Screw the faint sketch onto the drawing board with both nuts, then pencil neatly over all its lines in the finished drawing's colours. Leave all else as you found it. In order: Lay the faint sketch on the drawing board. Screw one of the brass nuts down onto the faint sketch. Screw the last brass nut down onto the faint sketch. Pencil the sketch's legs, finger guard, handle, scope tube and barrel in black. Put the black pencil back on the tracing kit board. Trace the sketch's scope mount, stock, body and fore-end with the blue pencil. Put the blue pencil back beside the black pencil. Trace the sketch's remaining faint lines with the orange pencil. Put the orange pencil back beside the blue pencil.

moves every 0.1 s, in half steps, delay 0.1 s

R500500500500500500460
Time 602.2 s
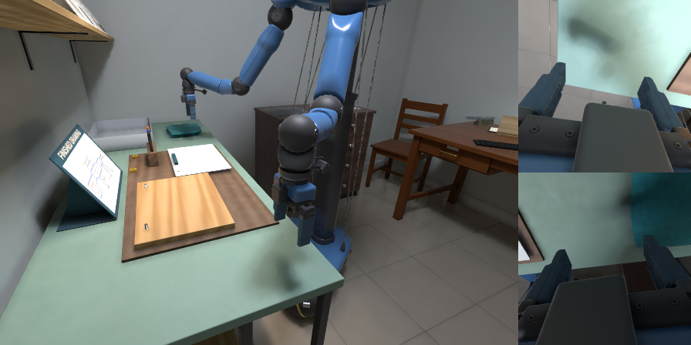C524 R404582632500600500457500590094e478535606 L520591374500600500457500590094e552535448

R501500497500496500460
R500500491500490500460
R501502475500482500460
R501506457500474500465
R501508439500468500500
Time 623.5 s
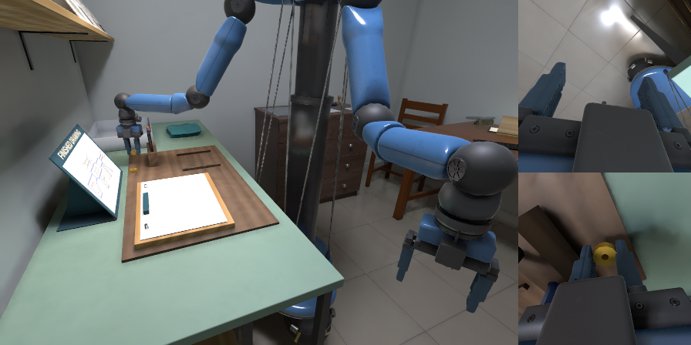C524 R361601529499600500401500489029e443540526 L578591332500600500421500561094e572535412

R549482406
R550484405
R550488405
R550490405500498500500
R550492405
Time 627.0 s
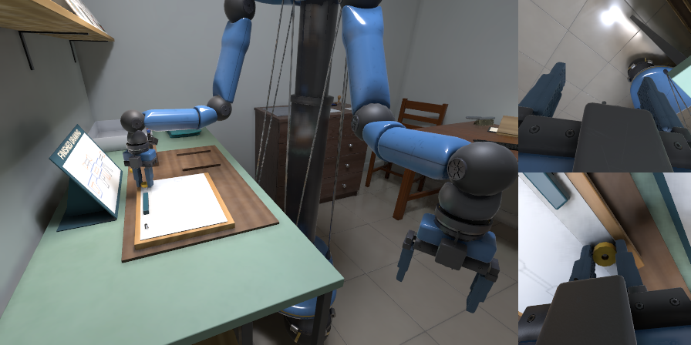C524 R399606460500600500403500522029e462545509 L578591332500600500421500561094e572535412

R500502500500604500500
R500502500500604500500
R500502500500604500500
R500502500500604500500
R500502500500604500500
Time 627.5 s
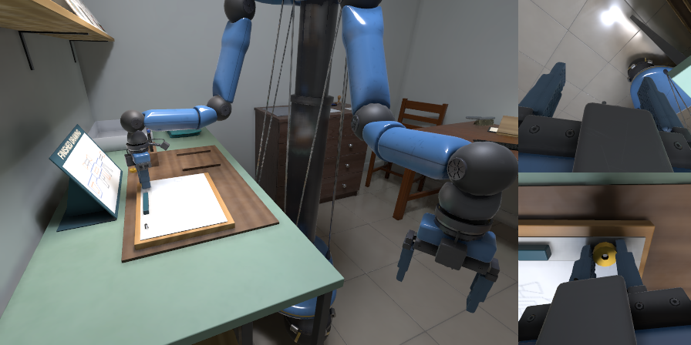C524 R399606460500600500463500593029e462545509 L578591332500600500421500561094e572535412

R500502500500604500500
R500502500500604500500
R500502500500604500500
R500502500500606500500
R500502500500606500500
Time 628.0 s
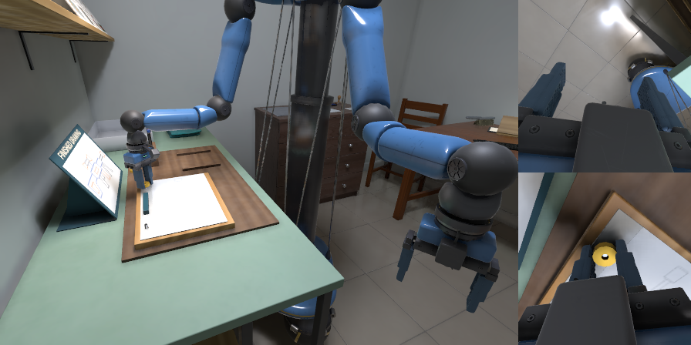C524 R399606461500600500556500583029e462545509 L578591332500600500421500561094e572535412

R500502500500604500500
R500502500500604500500
R500502500500604500500
R500502500500604500500
R499502498500602500500
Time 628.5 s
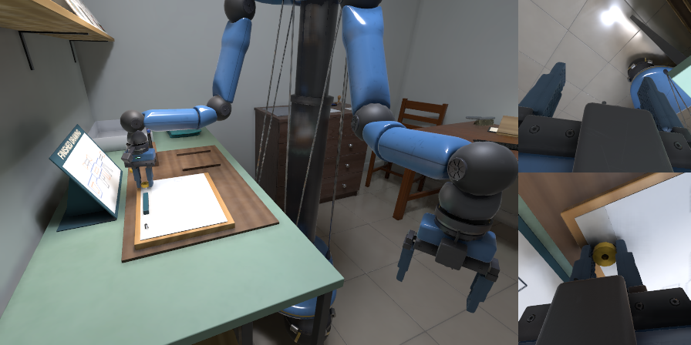C524 R399606461500600500600500500029e462545509 L578591332500600500421500561094e572535412

R499502498500586500500
R499502498500566500510
R499502498500544500500
R500502500500522500500
R500502500500504500500
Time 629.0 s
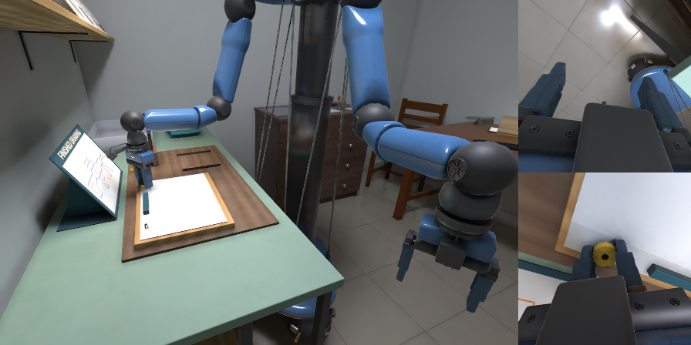C524 R399606461500600500581500442029e462545509 L578591332500600500421500561094e572535412

R500500500500490500500
R500498500500468500500
R500498500500446500500
R500500500500422500500
R500500500500404500500
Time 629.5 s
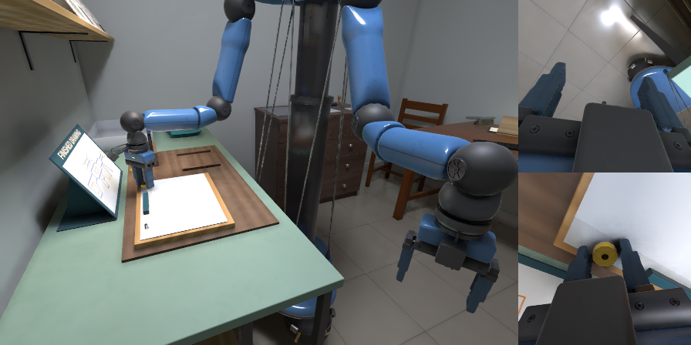C524 R399606460500600500595500468039e462545509 L578591332500600500421500561094e572535412

R500498500500398500500
R500498500500396500500
R500500500500394500500
R500500500500394500500
R501500502500394500500
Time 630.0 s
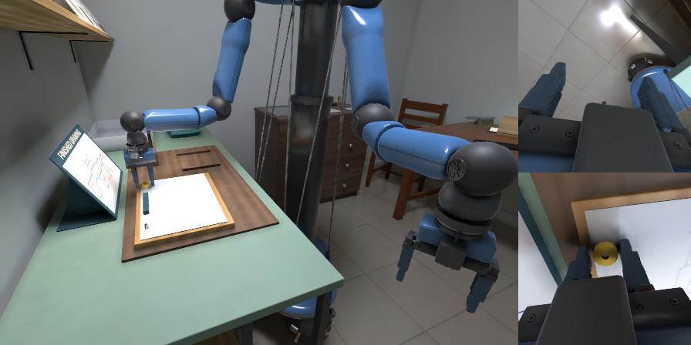C524 R399606460500600500573500568039e462545509 L578591332500600500421500561094e572535412

R501500502500394500500
R500500500500394500500
R500500500500394500500
R500500500500394500500
R500498500500396500500
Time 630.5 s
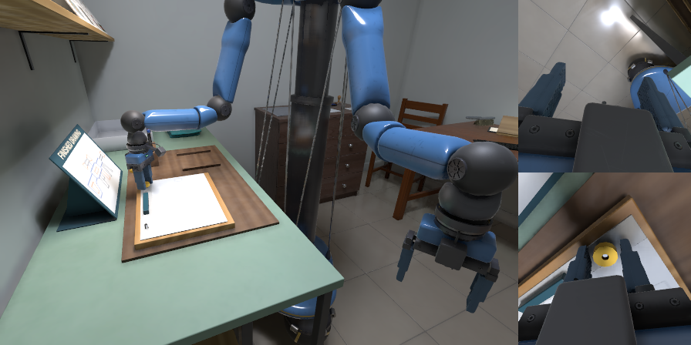C524 R399606460499600500491500600039e463545509 L578591332500600500421500561094e572535412

R500498500500396500500
R500500500500394500500
R500500500502394499500
R500500500502394499500
R500500500500394500500
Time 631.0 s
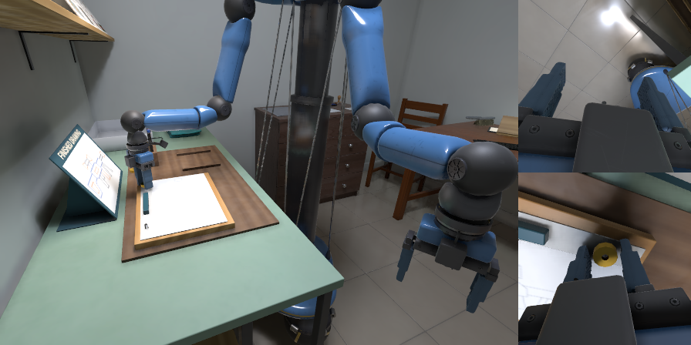C524 R399606460500600500412500547039e462545509 L578591332500600500421500561094e572535412

R500500500500394500500
R501498502500394500500
R501498502500394500500
R500500500500394500500
R500500500500394500500
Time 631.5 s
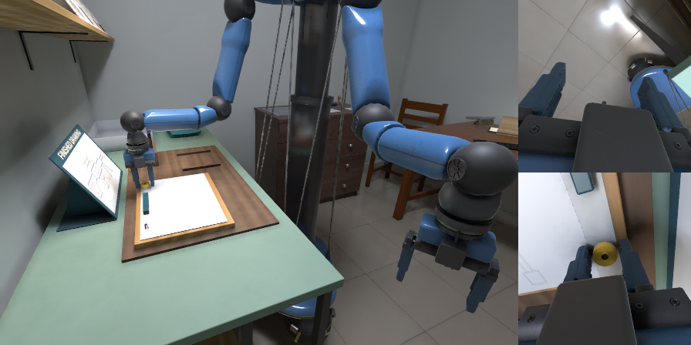C524 R399606461500600500413500451039e462545509 L578591332500600500421500561094e572535412

R500500500500396500500
R500500500500396500500
R500500500500394500500
R500498500500396500500
R500498500500414500500
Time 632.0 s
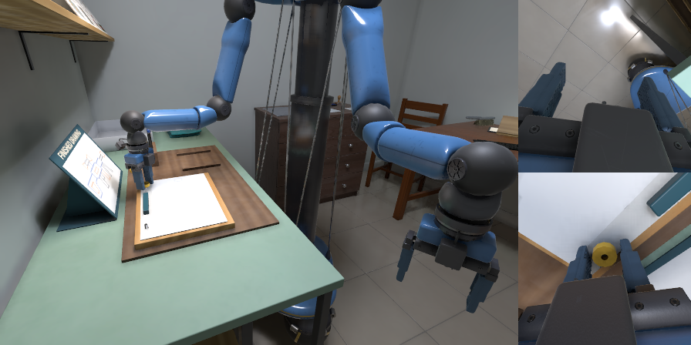C524 R399607460500600500494500400039e462545509 L578591332500600500421500561094e572535412

R500500500500434500480
R500500500500458500500
R500500500500478500500
hold
R501498502500498500500
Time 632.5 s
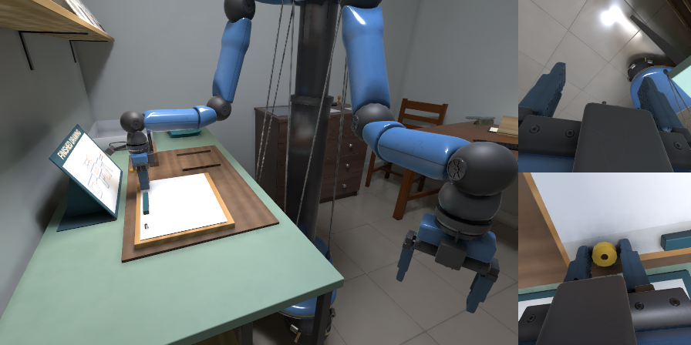C524 R399607460500600500538500408035e462545509 L578591332500600500421500561094e572535412

hold
hold
hold
hold
hold
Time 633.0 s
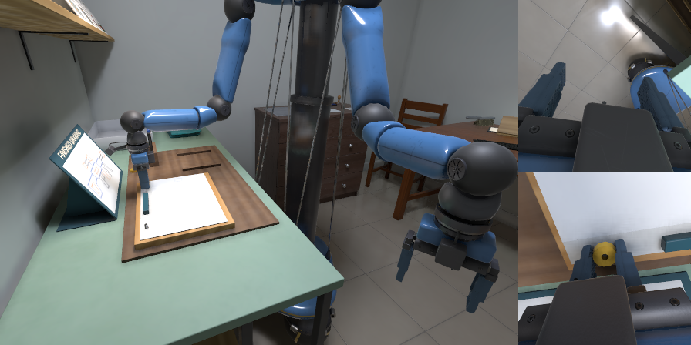C524 R399607460500600500539500408028e462545509 L577591332500600500421500561094e572535412

hold
hold
hold
R500496500500518500500
R500496500500540500500
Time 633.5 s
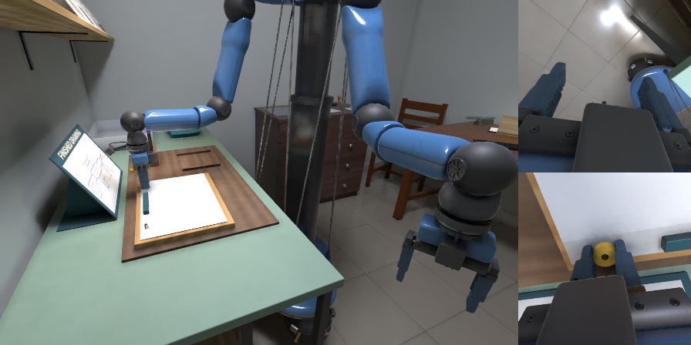C524 R399606461500600500533500406027e462545509 L577591332500600500421500561094e572535412

R500496500500568500500
R500496500500594500500
R500496500500606500500
R500496500500608500500
R500496500498608501500
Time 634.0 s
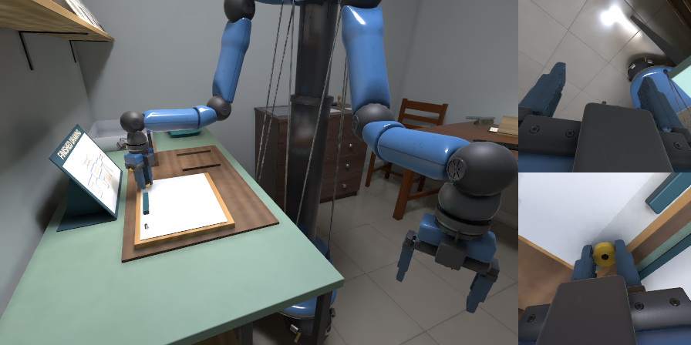C524 R399607461500600500451500413027e462545509 L577591332500600500421500561094e572535412

R500496500500608500500
R500496500500608500500
R500496500500608500500
R500496500500608500500
R500496500500608500500
